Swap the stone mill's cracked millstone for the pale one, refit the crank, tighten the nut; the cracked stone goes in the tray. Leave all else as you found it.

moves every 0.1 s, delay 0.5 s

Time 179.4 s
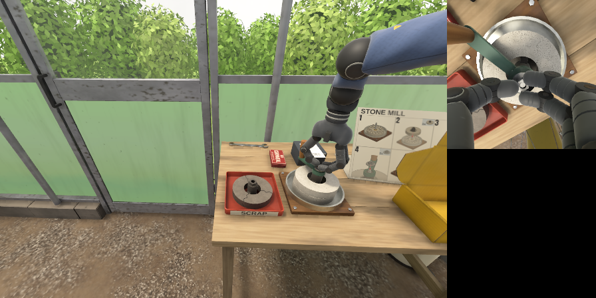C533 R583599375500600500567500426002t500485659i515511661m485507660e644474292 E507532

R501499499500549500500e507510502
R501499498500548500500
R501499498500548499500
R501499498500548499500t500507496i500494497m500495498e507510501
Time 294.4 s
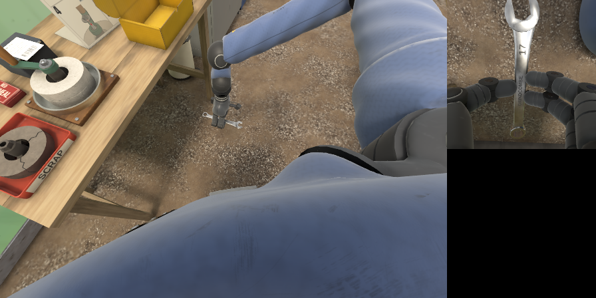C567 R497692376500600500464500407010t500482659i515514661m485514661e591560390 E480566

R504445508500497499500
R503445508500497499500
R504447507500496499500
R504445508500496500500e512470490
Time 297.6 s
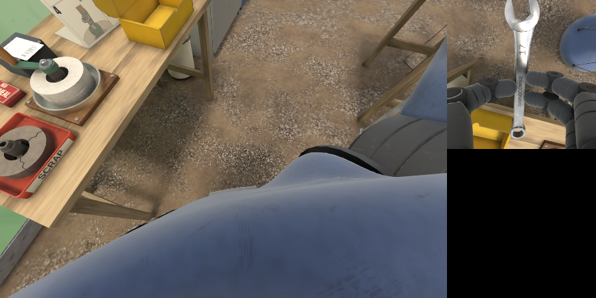C567 R508567395500600500490500401010t500482659i515514661m485514661e610468358 E480566

B500500540
B500500550
B500500559
B500500565
B500500571
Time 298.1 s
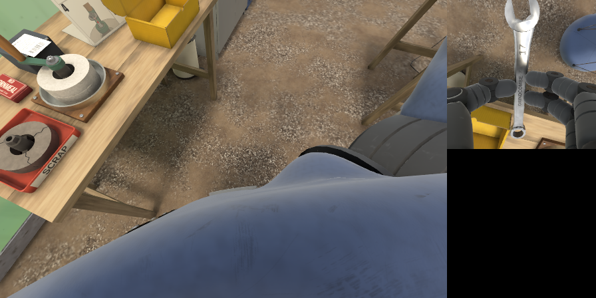C567 R508567395500600500490500401010t500482659i515514661m485514661e611468357 E480566

B500500576
B500500577
B500500578
B500500577
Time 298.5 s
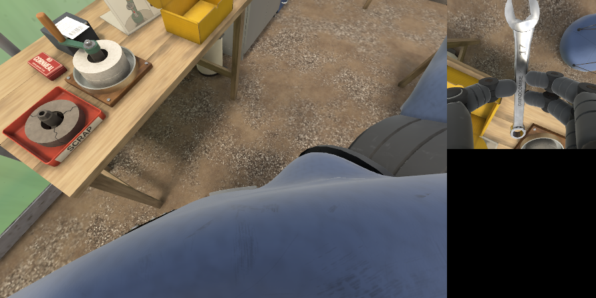C567 R508567395500600500490500401010t500482659i515514661m485514661e613468355 E480566

B500500574
B500500569
B500500563
B500500555
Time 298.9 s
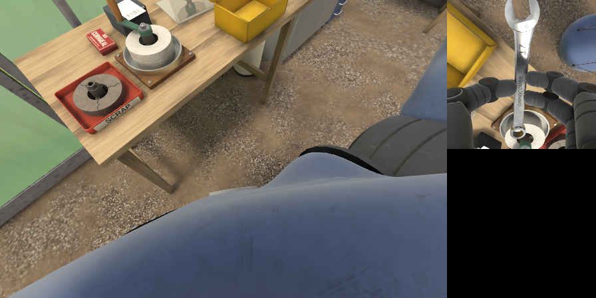C567 R508567395500600500490500401010t500482659i515514661m485514661e614468354 E480566

B500500545
B500500535
B500500525
B500500514
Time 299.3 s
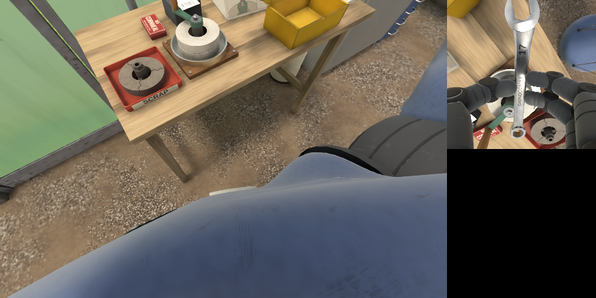C567 R508567395500600500490500401010t500482659i515514661m485514661e613468355 E480566

hold
hold
hold
hold
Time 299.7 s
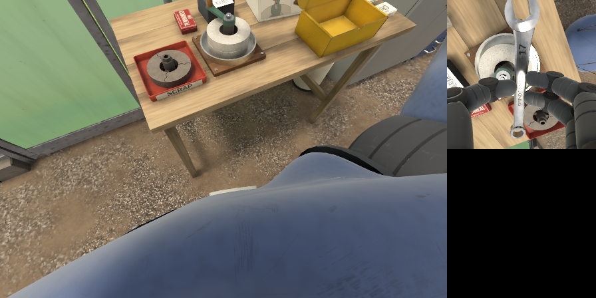C567 R508567395500600500490500401010t500482659i515514661m485514661e611468357 E480566

E501498
E515481
E539452
E565420
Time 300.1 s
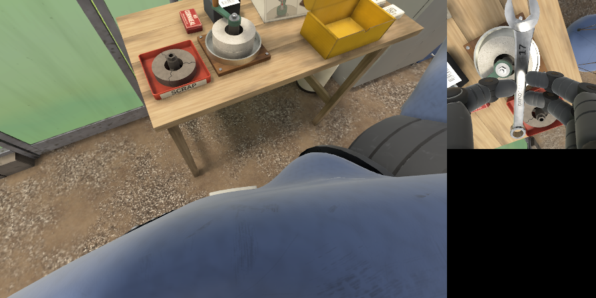C567 R508567395500600500490500401010t500482659i515514661m485514661e610468358 E480566

E582398
E584395
E569414
E543446
hold
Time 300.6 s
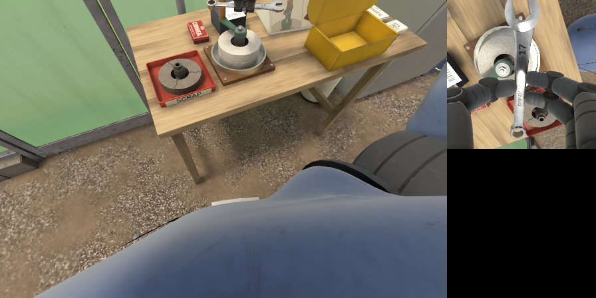C563 R517568392500600500484500401010t500482659i515514661m485514661e617469350 E483562

hold
hold
hold
hold
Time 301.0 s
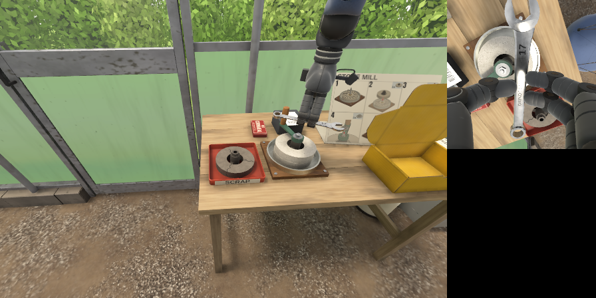C538 R569577371500600500452500412010t500482659i515514661m485514661e649478297 E503538

hold
R492497506500499500500e491492504
R483496514500497500500e477479508
R472495523500495500500e463469514
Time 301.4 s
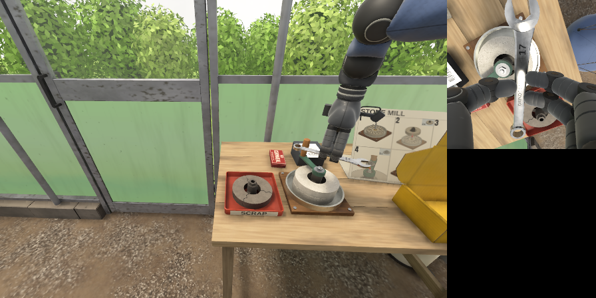C533 R579579364500600500446500416010t500482659i515514661m485514661e654480286 E507532

R466494530500494500500e459476522
R462493534501494500500e461487529
R461494536501493500500
R461493537501493500500
R461494537501493500500
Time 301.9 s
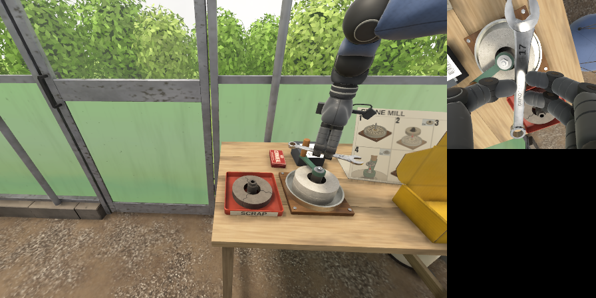C533 R574579369500600499449499414010t500482659i515514661m485514661e648476288 E507532

R461496538501493500500e459500531
R464501539501493500500e459503531
R467506541501493500500
R472512543501493500500e466519535
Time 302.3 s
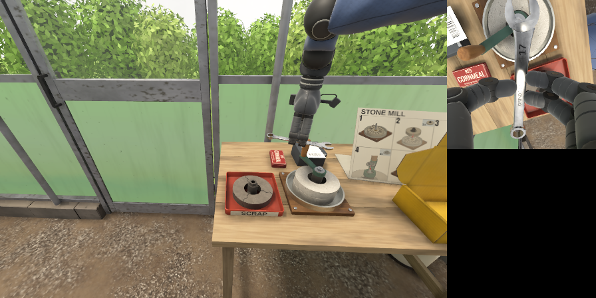C533 R559576384500600499458499409010t500482659i515514661m485514661e630467299 E507532

R477517544501494501500e469523535
R482522543501495501500e469523532
R488527542501495500500
R493532541502495500500
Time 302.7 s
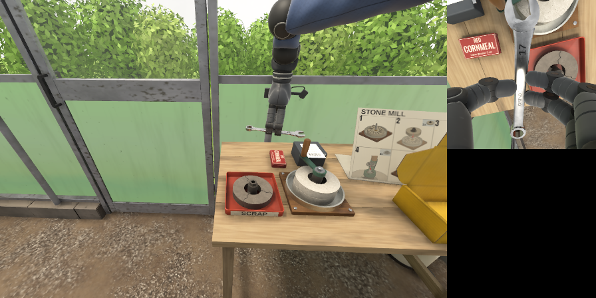C533 R545576399501600499466499406010t500482659i515514661m485514661e611467313 E507532

R497534540502496500500
R500535538501497500500
R500536538501497500500e478540528
R500536539502496500500e478545529
